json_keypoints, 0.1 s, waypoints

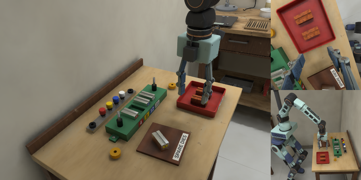R 525 -100 84, 0 0 -100, -98 -18 0, 66. Base. Camera 200 350 465, 67 -48 -56, -62 -78 -7
{"arm": {"points": [525.0, -99.8, 203.7, 567.6, -92.4, 83.8, 482.8, -108.1, 83.7]}, "base": [0.0, 0.0, 0.000]}

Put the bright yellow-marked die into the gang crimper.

{"arm": {"points": [512.8, -44.9, 207.8, 556.1, -42.7, 87.9, 469.9, -48.0, 87.8]}, "base": [0.2, 0.0, 0.000]}
